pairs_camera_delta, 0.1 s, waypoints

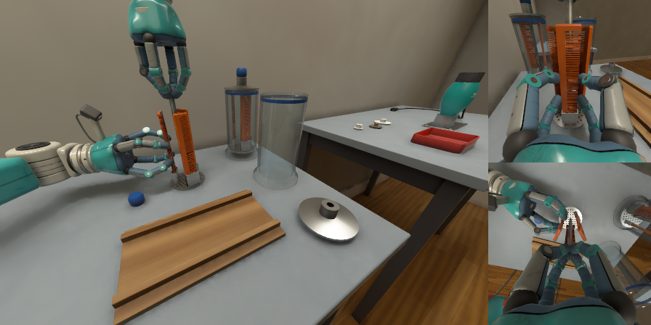R -142 -135 309, -1 88 47, 100 0 1, 4, tips 0 -8 123, 9 0 123, 0 10 123, -9 0 123. L -171 -27 358, 96 -13 24, 19 -29 -94, 39, tips 0 25 123, 27 0 123, 0 -27 123, -26 0 123. Base. Head -18 28. Camera 232, 0 -88 -47

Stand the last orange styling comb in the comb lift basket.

R: position x=-1 y=+4 z=+2 rotation rx=-0.3 ry=-0.2 rz=-0.4 grip=-4 thumb thumb_x=-1 thumb_y=+15 thumb_z=-9 index index_x=-22 index_y=+3 index_z=-16 middle middle_x=-3 middle_y=-25 middle_z=-17 ring ring_x=+23 ring_y=+3 ring_z=-16 | L: position x=-20 y=+5 z=-9 rotation rx=+0.1 ry=+0.3 rz=-0.7 grip=+29 thumb thumb_x=+0 thumb_y=+16 thumb_z=-1 index index_x=+16 index_y=+0 index_z=+0 middle middle_x=+0 middle_y=-15 middle_z=+0 ring ring_x=-17 ring_y=+0 ring_z=+0 | base forward=+0 left=+0 turn_left=+0.0 | head pan=+0.2 tilt=-0.2
